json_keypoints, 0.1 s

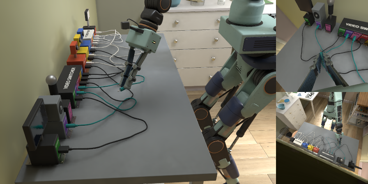R 538 334 897, 40 39 -83, 67 -74 -2, 10. Base. Camera 516 1093 1313, -2 -86 -51, -100 3 -2
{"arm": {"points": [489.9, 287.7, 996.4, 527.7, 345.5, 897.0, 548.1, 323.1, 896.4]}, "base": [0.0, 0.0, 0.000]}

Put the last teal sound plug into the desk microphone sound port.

{"arm": {"points": [503.0, 311.8, 996.9, 552.7, 357.7, 897.3, 563.9, 340.7, 897.1]}, "base": [-0.1, 0.0, 0.000]}
